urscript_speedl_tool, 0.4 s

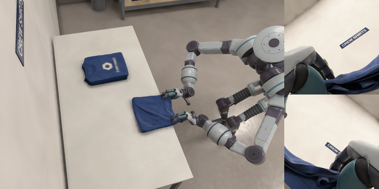R 264 1499 1026, -94 21 -28, -17 -97 -16, 24, tips 22 37 153, 30 80 154, 6 82 154. L 326 1499 819, -94 21 -27, 21 98 2, 22, tips 22 -38 153, 29 -79 154, 6 -81 154. Base. Camera 1509, 5 82 57, 100 -6 0

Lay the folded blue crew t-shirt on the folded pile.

speedl(in_tool([0.000, 0.008, -0.003, 0.00, 0.00, 0.00]), a=5) # right
rq_move(232) # right
set_thumb([-0.002, 0.006, -0.001]) # right
set_index([0.000, -0.006, 0.000]) # right
set_middle([0.000, -0.005, 0.000]) # right
speedl(in_tool([0.000, -0.006, -0.002, 0.00, 0.00, 0.00]), a=5) # left
rq_move(255) # left
set_thumb([0.005, -0.042, -0.016]) # left
set_index([0.000, 0.030, -0.011]) # left
set_middle([0.000, 0.014, -0.006]) # left
set_base([0.000, 0.000, 0.000])
